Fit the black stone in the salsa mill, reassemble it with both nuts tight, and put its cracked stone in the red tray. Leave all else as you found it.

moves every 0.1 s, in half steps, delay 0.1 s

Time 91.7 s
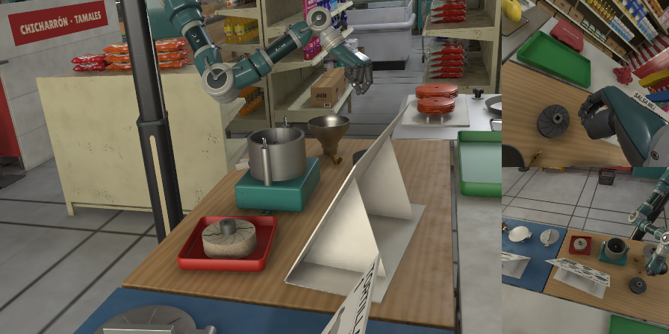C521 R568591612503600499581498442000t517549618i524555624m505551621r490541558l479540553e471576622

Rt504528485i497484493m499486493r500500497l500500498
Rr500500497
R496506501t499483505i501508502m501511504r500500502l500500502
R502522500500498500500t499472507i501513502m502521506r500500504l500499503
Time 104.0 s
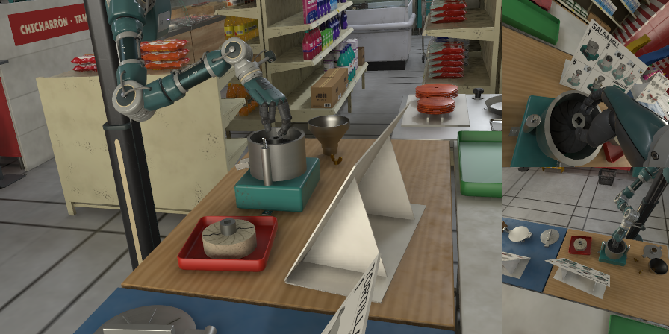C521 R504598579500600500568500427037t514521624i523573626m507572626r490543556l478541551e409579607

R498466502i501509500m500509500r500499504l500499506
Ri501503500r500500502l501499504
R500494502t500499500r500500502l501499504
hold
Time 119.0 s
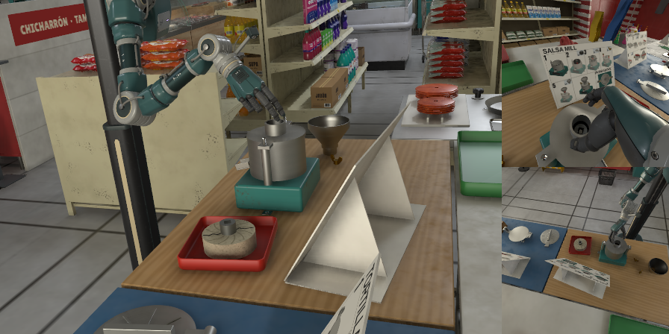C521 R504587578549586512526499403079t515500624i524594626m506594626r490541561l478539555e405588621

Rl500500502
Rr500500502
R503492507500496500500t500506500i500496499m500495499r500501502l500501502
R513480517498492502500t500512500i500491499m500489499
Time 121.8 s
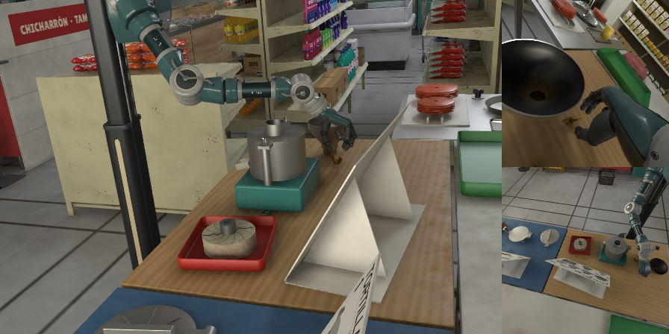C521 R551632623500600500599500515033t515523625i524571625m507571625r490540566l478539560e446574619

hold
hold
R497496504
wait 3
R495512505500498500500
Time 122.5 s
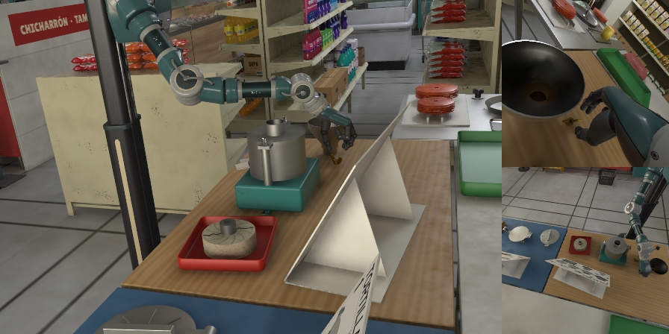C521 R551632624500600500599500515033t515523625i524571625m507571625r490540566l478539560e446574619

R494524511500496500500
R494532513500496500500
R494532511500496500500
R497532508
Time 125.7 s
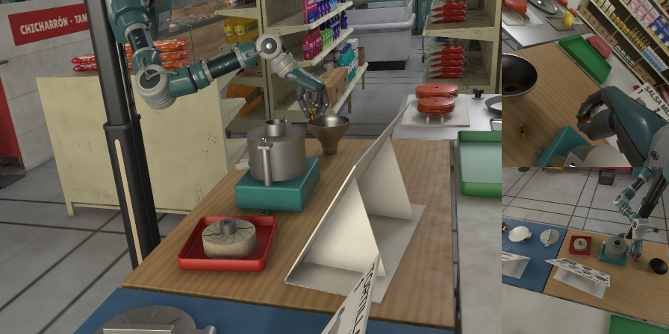C521 R530597599501600500598499481008t515536624i524557625m505559625r490543556l478542551e425569600

R440456423500526502500
R439460420500526502500
R437466420500526500500
R435472420500524500500
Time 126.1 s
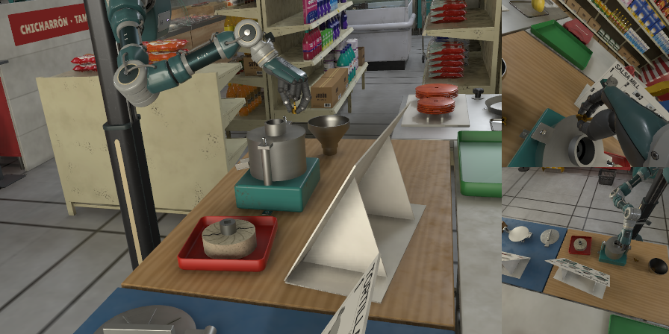C521 R516587582500600500592500461008t515536624i524557625m505559625r490543556l478542551e415564592

R435482418500520502500
R437492418500518502500
R445512432500516502500
R456530448498512502500
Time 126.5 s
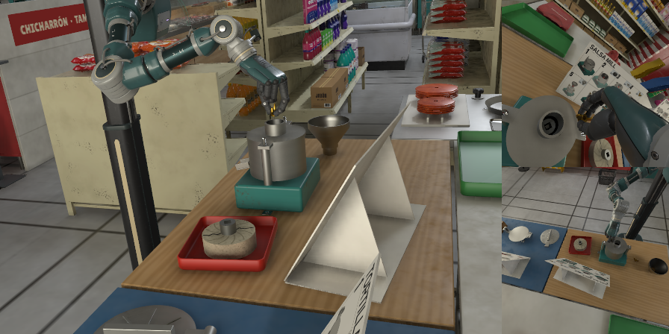C521 R502583564500600501584500446007t515536624i524557625m505559625r490543556l478542551e403559588

R476536474498506500500
R491532494
R498520502
hold
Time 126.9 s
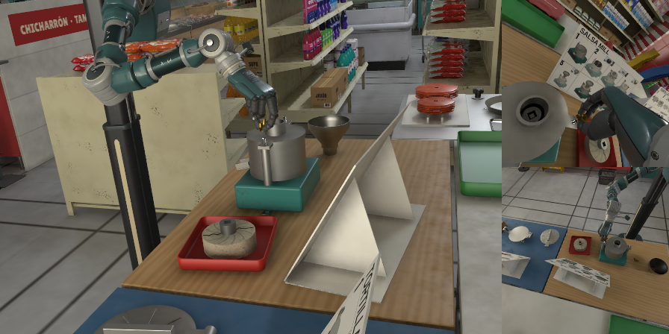C521 R496590556500600500581500442007t515536624i524557625m505559625r490543556l478542551e398561590

hold
hold
R499498504
R499502506
R501508508
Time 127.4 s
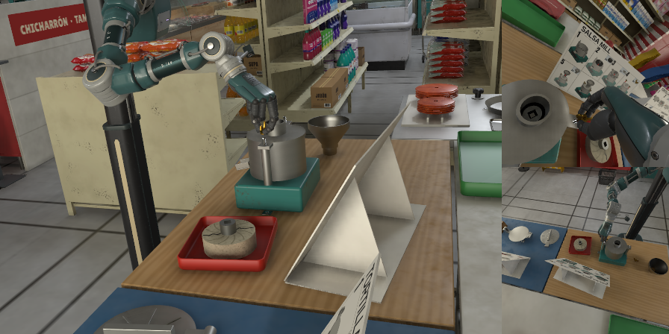C521 R497592557500600500581500442007t515536624i524557625m505559625r490543556l478542551e398561590

R499510508
R499510504t501519493i498491497
R497510504
R497510504
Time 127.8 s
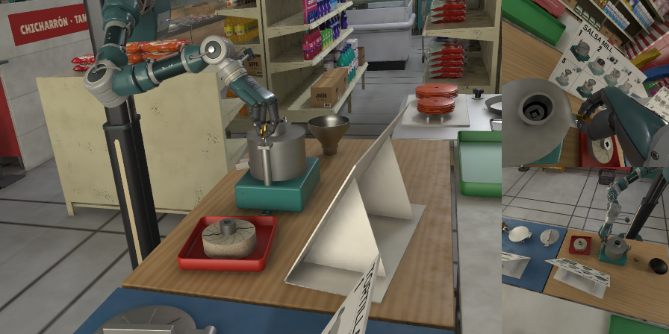C521 R497594557500600500581500442008t515536624i524557625m505559625r490543556l478542551e398562591

R497508504
R497512504
R498516502
R498498502
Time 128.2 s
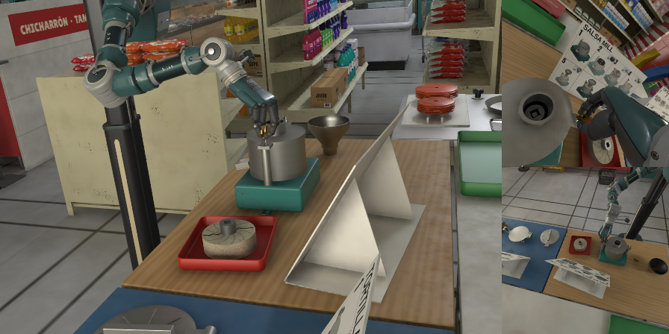C521 R497595557501600499581499442007t515535624i524557625m505559624r490543556l478542551e398563591

hold
hold
hold
hold
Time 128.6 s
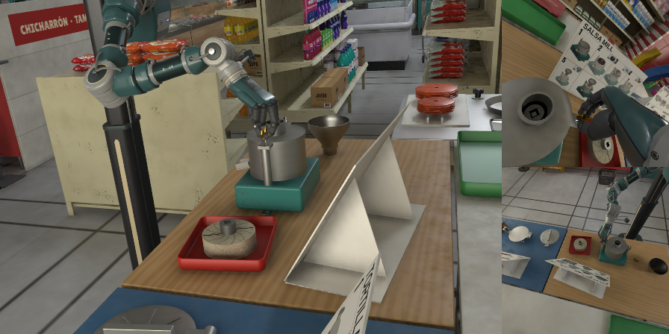C521 R497595557500600500581500442007t515536624i524557625m505559625r490543556l478542551e398563591

hold
hold
R500500502
R502500502
R502502502
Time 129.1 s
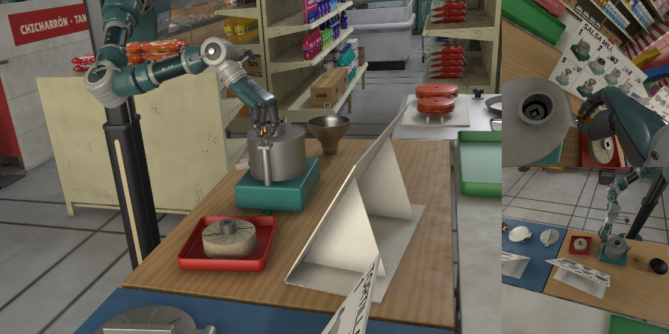C521 R497595557500600500581500442007t515536624i524557625m505559625r490543556l478542551e398563591

hold
R499500504
R500498502
hold
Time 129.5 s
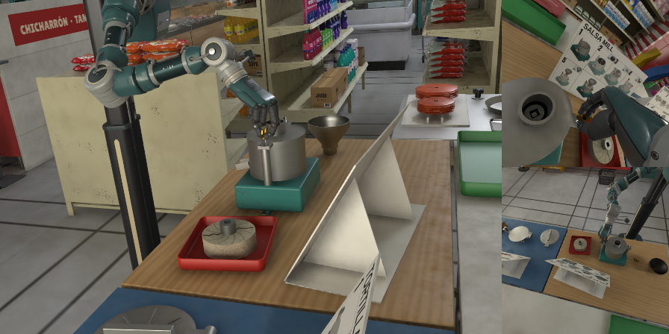C521 R497595557500600500581500442007t515536624i524557625m505559625r490543556l478542551e398563591

hold
hold
hold
R498502502
R498506502
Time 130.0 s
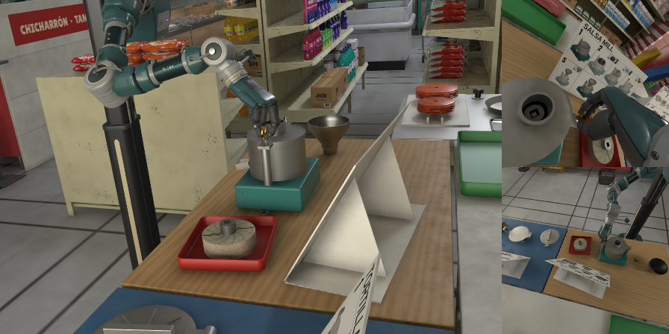C521 R497595557500600500581500442007t515535624i524557625m505559625r490543556l478542551e398563591

R498510502
R498510502
R497510504
R497508504
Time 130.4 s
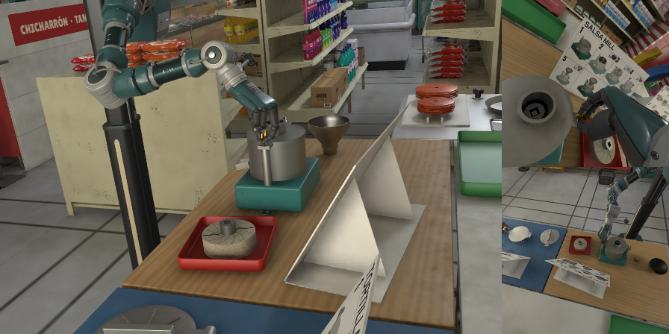C521 R497597557500600500581500442007t515535624i524557625m505559625r490543556l478542551e398563591

hold
R500502502
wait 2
Rt500511496i499495498m500494497
R500504502t500501500i500499500m500499500
R500502502t500499500i500501500m500501500
R497498504t500499500i500502500m500502500
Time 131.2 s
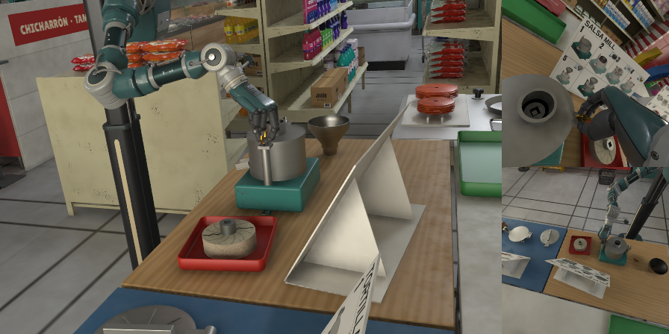C521 R497598557500600500581500442009t515533625i524557625m505559625r490543556l478542551e397564592

R497480504t500499500i500503500m500503500
R498460502t500498500i500503500m500503500
R500454502t500493500i500509500m500508500r500499502l500499501
R497464504t500491500i500511501m501509501r500498506l500500503
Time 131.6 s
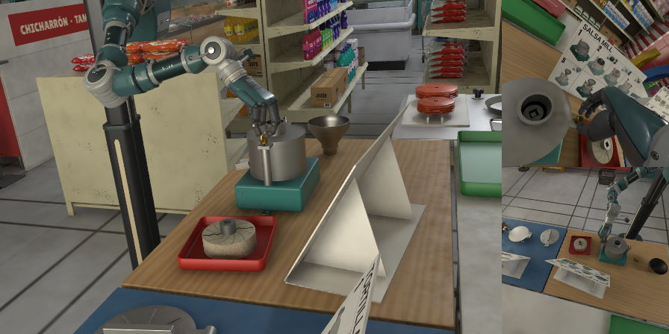C521 R497593557500600500581500442015t515531625i524560625m505563625r490543556l478542551e398562591

R497480504r500498504l500499504
R498492502r500497504l501498506
Rr500498504
hold
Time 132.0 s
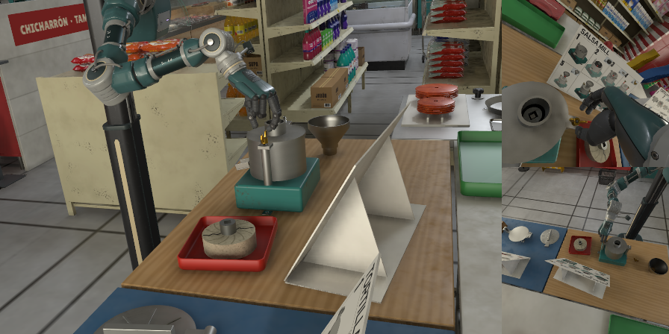C521 R497589557500600500581500442032t515523624i524570626m506571626r490540561l478540557e398561590

R499496506l500500502
R506488521r500500502
R513482543
R523480569r500501501
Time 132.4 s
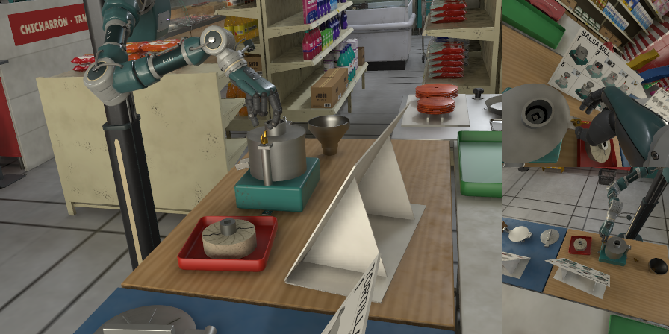C521 R498588560500600500581500442032t515523624i524571626m506571626r490539565l478539559e399561589

R531480589500502500500r500501501
R536486599
R537494602
R535504601500502500500
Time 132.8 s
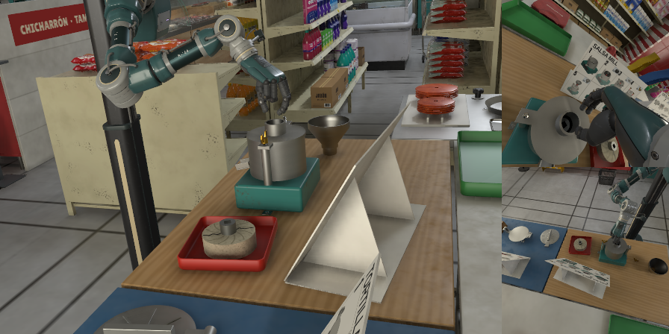C521 R505585579500600500581500441033t515523624i524571626m506571626r490540566l478539559e405564591

R535512601
R535522601
R534532597500500500500
R531546591500502500500
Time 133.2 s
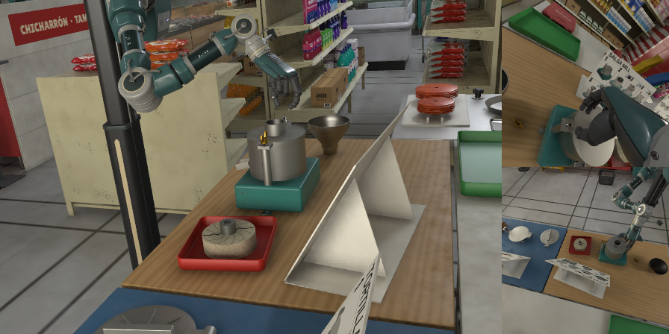C521 R515590603500600500580500440033t515523624i524571626m506571626r490540566l478539559e419572601

R528558584
R524570575500502500500
R521580565
R516590551
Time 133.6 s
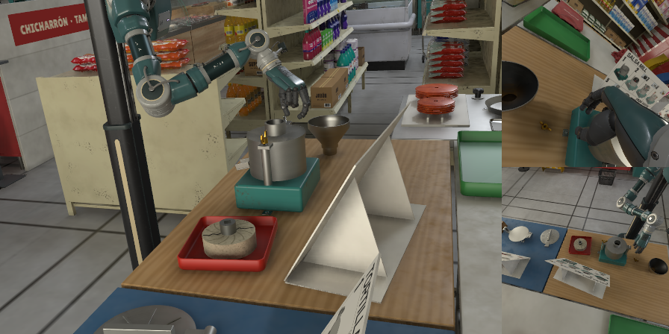C521 R520603617499600500579500439033t515523624i524571626m506571626r490540566l478539559e424578609

R512596539
R507594528500502498500e493518527
R503586517
R501562508
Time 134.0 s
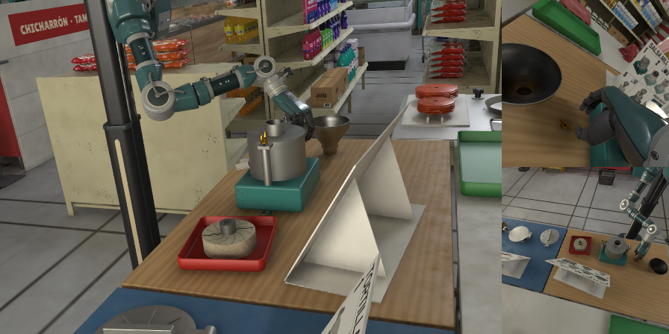C521 R523623624499600500579501438033t515523624i524571626m506571626r490540566l478539559e424583618

R497536506
R497520504
R498514502
hold
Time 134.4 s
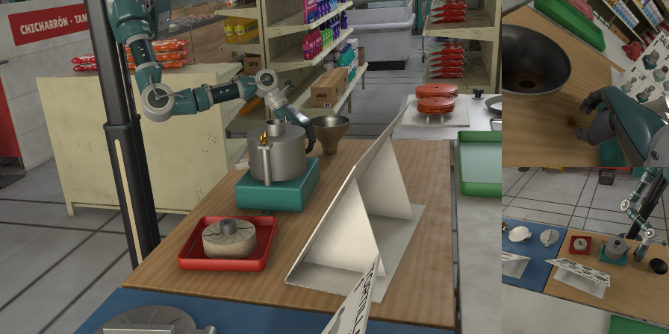C521 R523632625500600500579500438033t515523624i524571626m506571626r490540566l478539559e422585620

hold
hold
R497518504498512500500
R495538503498520500500
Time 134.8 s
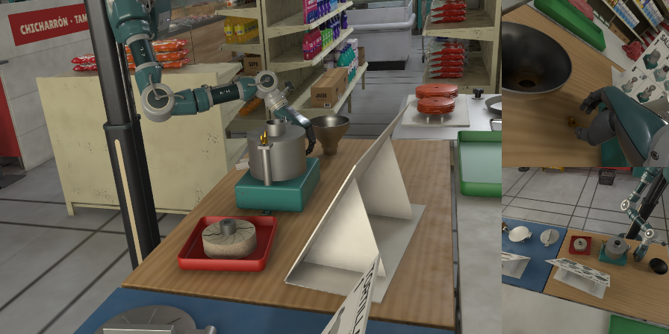C521 R523632625500600500578500437033t515523624i524571626m506571626r490540566l478539559e422585620

R495546505500516500500
R498542502t500503500i499495500m500497500
R498528502t500509500i499493500m500491500
R498512502t500511500i500493500m500488500
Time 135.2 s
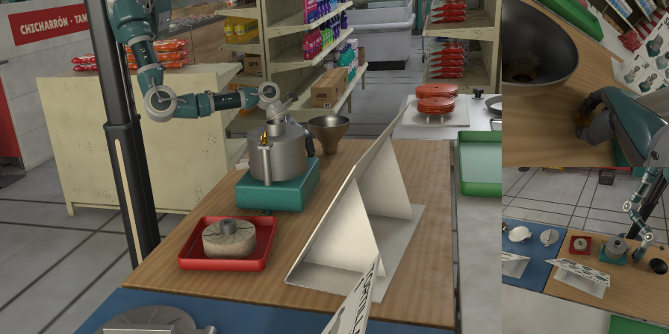C521 R523642625500600500572500430029t515525624i524568626m506569626r490540566l478539559e423588626

Rt500505500i500493500m500494500
R499500504t500505500i500493500m500494500
Rt500505500i500492500m500494500
R498498502t501500500i500498499m500494499
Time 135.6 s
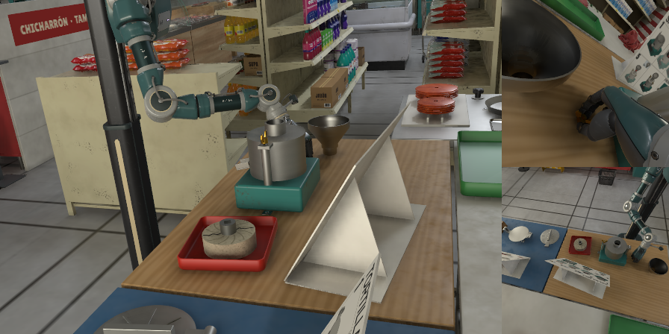C521 R523643625500600500572500430012t514532625i524560626m506559626r490540566l478539559e423588626

R498500502t501506498i499495498m500497498
Rt502515495i498492497m500495497r500500498l501500498
Rt502522492i498489496m499494496r500500497
Rl501500497
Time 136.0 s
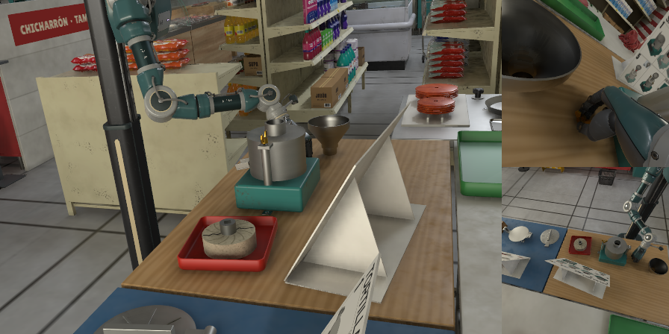C521 R523643625500600500572500430009t515533625i524558626m506557625r490540565l479539558e423588626

Ri498488496m499493497r500500497
Rr500500497l500500498
R500496502t504519493i497487495m500493497l500500498
R498480502t504520493i497486495r499500497l500500498
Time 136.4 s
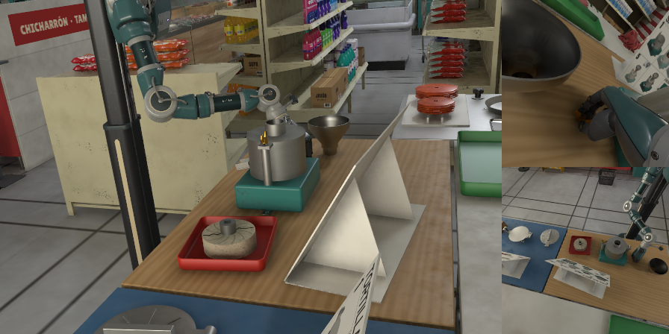C521 R523643625500600500572500430007t514535624i525559626m505556625r491540561l479539556e423588626

R498458502l500501498
R498434500r500501497l500501498e504490478
R498414498500496500500t504521492l500501498
R495400493500494500500
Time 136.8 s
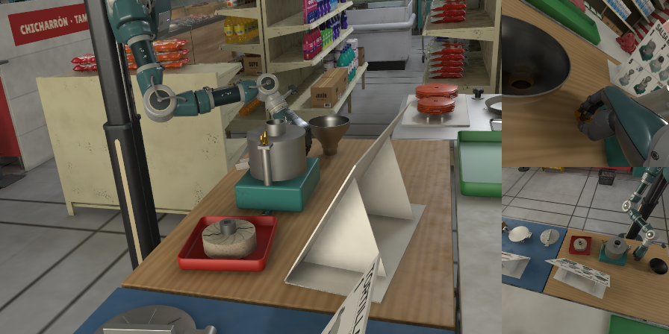C521 R523632625500600500572500430007t514535624i525559626m506556625r490541558l479540553e423587624

R492394488500494500500i496485494r500501498l500501498
R491392482500492502500
R488392474500490502500
R484398465500492500500t505521492r499502499e506466450
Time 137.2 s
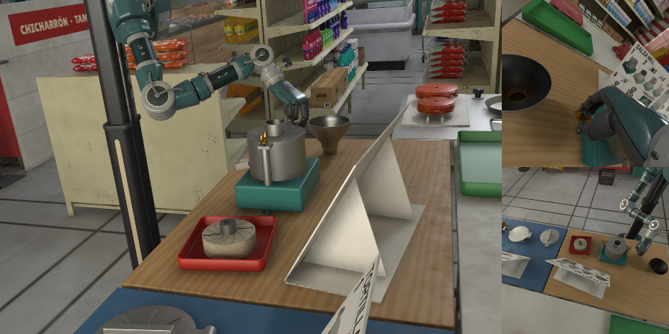C521 R521609622500600500576500435007t514535624i525559626m506556625r490542556l478542551e424583617

R479404456500492500500
R473414443500492500500
R471430434500492500500
R472460438
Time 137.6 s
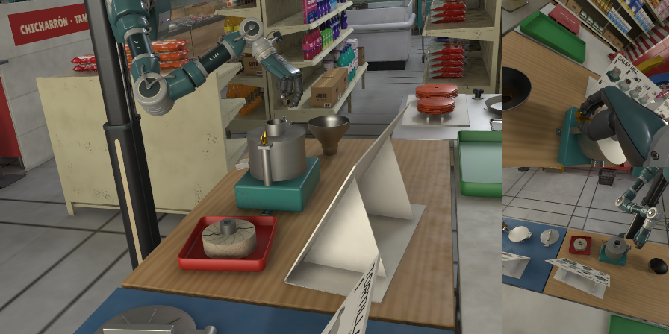C521 R516590610501600500580499439007t514535624i525559626m506555625r490543556l478542551e423576606

R476490449500498500500
R484514473
R493524491
R498518502
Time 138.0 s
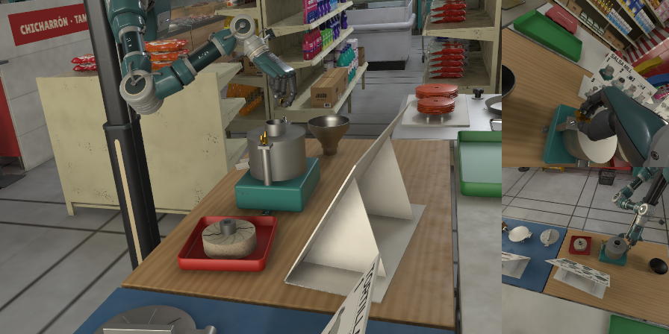C521 R512589601500600500581500441007t514535624i525559626m506555625r490543556l478542551e417572600

R499506504
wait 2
R498500502
R498504502
R496508501
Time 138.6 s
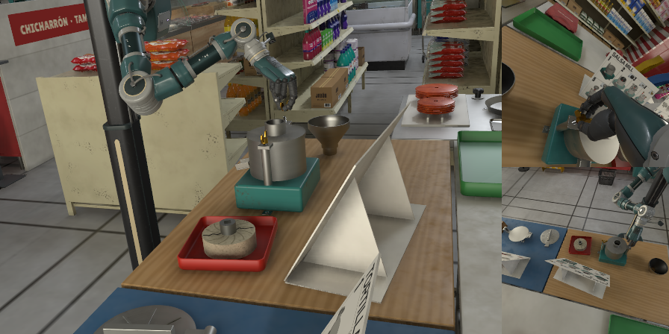C521 R512591601500600500581500441007t514535624i525559626m506555625r490543556l478542551e416573601

R495510503i496484493m500494497
R495510503
R498510502
R498510502
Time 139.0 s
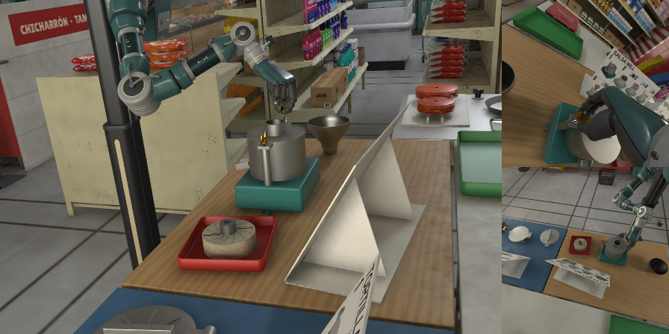C521 R512593601500600500581500441007t514535624i524559626m506555624r490543556l478542551e415574601

R498510502m500495498
R498508502
R497510504
R497510504
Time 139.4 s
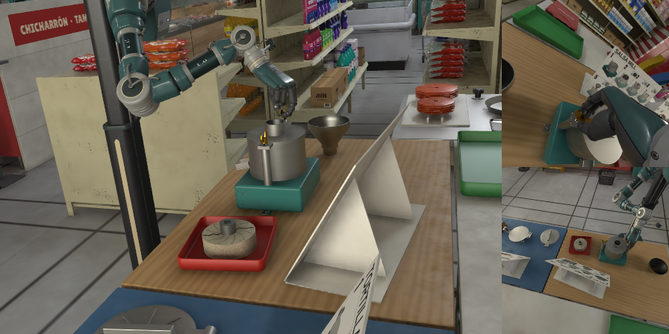C521 R512595601500600500581500441007t515535624i523559626m506555625r490543556l478542551e414574602

R497508504
R499506504
hold
hold
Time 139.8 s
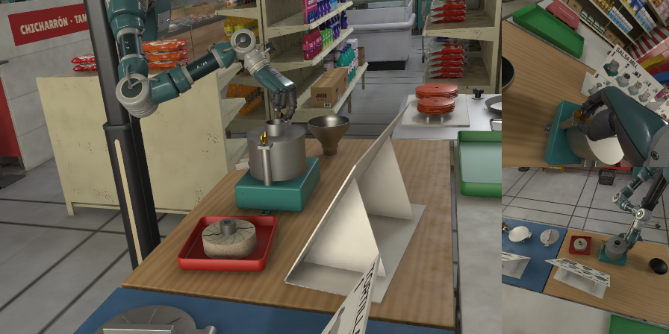C521 R512597601500600500581500441007t514535624i523559626m506555625r490543556l478542551e413575602

Rt503518494i498486495m500496499
R499500504t501508498i499494498m500498499
Rt500499500i500501500m500501500
R499494504
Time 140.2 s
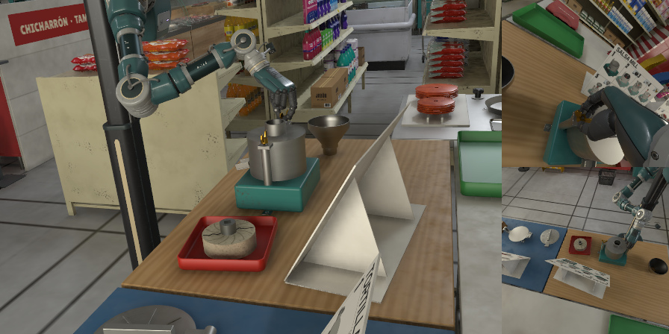C521 R512598601500600500581500441008t514534624i524559626m506556625r490543556l478542551e413575602

R497482504t501499500i499502500m500502500
R500466502t501498500i499502500m500502500
R500456502t501496500i499505500m500504500
R495452503t500490500i500509499m500511500r500499502l500499501
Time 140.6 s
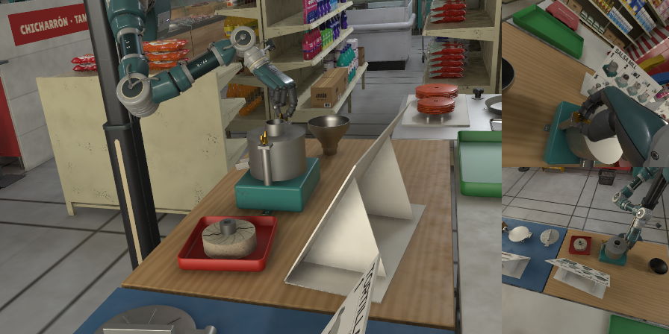C521 R512594601500600500581500441012t514533624i523562626m506558625r490543556l478542551e414574602

R483458505i501508499m500512500r500498506l500498505
R468470511500498502500t500494500m501508500r500498504l500499504
R448490518r500499506l501499506
R437504524r500499505
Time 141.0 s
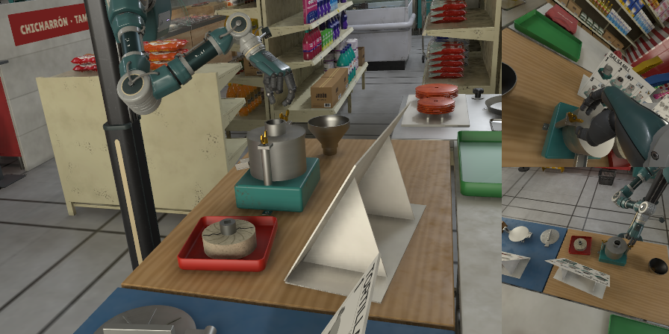C521 R509586602500600500581500441032t514523624i524571625m506570625r490541560l478540554e414572600

R444510521r500499505l501499504
R461510516r500500502
R480508509r500500501
hold
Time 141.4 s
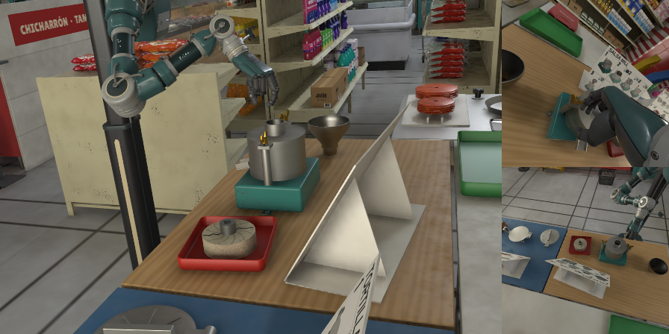C521 R497587606500600499581500442033t514522624i524571625m507570625r490540566l479539559e404573600

hold
hold
Rt501500500
Rt515506500i501511501m500505502r500500501
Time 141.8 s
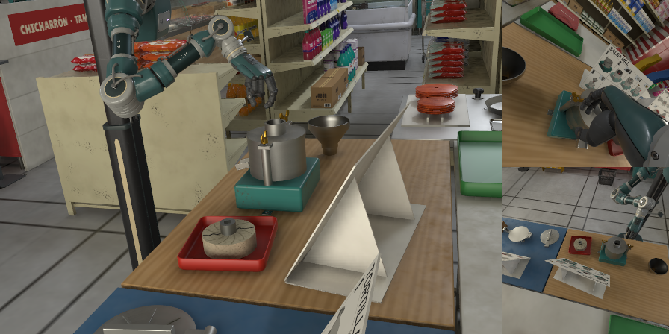C521 R497588606500600500581500441033t514522624i524571625m507570625r490540566l479539560e403573600

Rt540526492i502532498m500523504r500500517l500499504
Rt550546477i502553486m499557495r497527548l496508529
Rt535559461i502557473m498570479r493579546l488542544
Rt501559455i500536478m498553474r493597514l479576523
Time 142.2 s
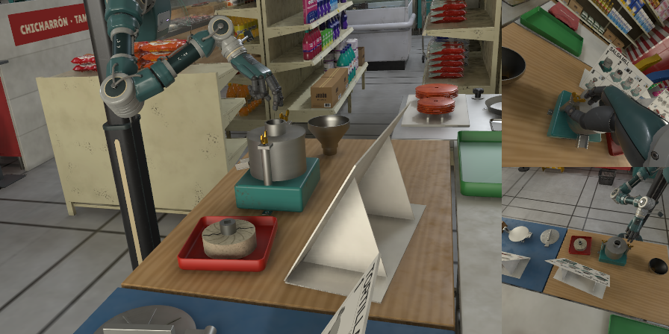C521 R497588606500600500581500442044t563555611i526615619m506613627r488551604l480542580e403573600

Rt486538471r496574483l485573495
Rt491516488i500505495m499504496r500523488l494536487
Rt496502501i501499501m500490508r500503498l499511492
Rt497492510i502489510m500444523r502472516l500495504
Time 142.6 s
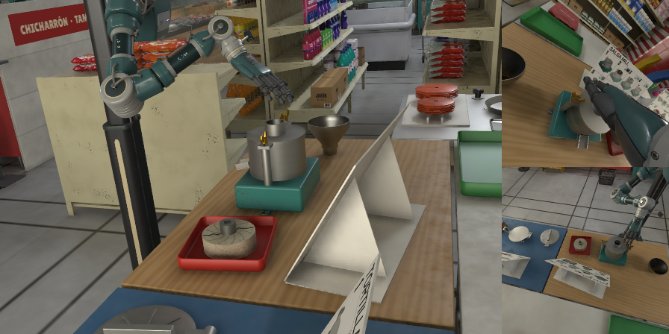C521 R497588606500600500581500442028t559602575i526642600m504649606r483637605l459617591e403573600

Rt488485516i502480516m501402497r505423507l507461514
Rt480480515i502475517m501408455r507405466l516425495
Rt479484508m499450442r505435441l516431463
Rt486491502i500489505r502480450l520466455
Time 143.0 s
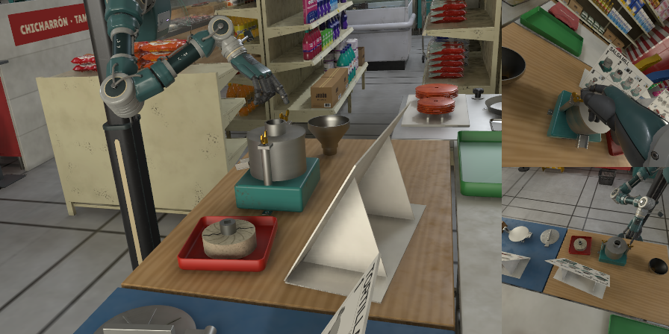C521 R497588606500600500581500441000t542585593i529618618m505542589r489543594l463552596e403573600

Rt495497500i500495502l506495470
Rt500498502m500501494l499500489
R500500500t500498501r500500498
R503510492l500500498
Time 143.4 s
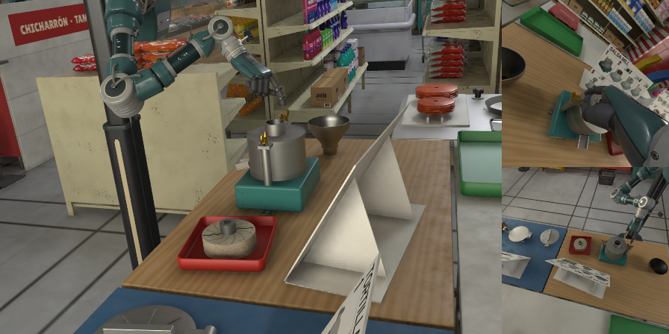C521 R497588606500600500581500442000t533579594i529610621m506540566r490538560l478537556e403573600

R507522483
R507528485
R504530490
R500530498
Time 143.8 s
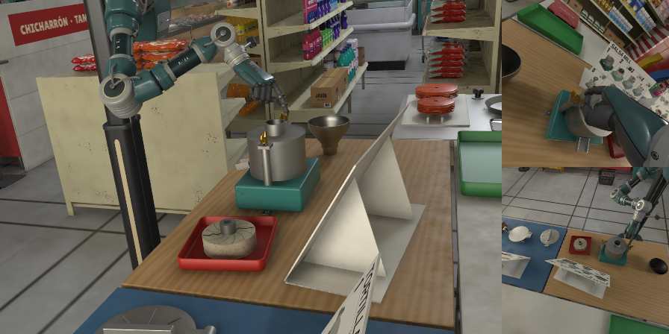C521 R498593603500600500581500442000t533578595i529610621m506540564r490537559l478537555e402573600

R498526502
R489516502
R481504503e477492494
R472498507
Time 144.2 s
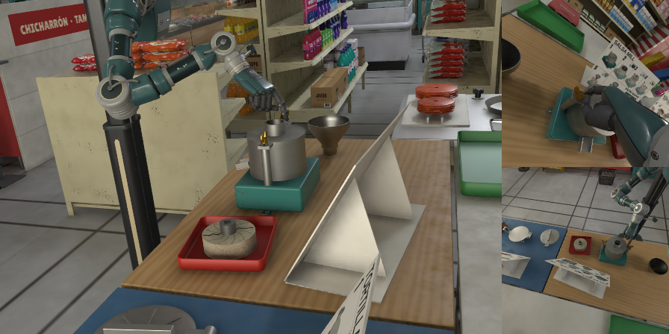C521 R497598602500600500581500442000t533578595i529610621m506540564r490537559l478537555e400574601

R469498517
R475500528i499498501
R485500538i499497501
R499500540
